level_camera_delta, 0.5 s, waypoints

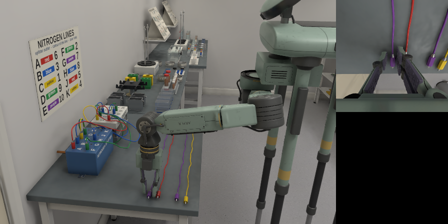R -58 664 894, -1 100 -5, 99 0 -14, 22. Base. Camera 1443, 0 38 92, 100 -1 0

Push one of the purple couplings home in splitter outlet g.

R500502500500500500478 B500500500
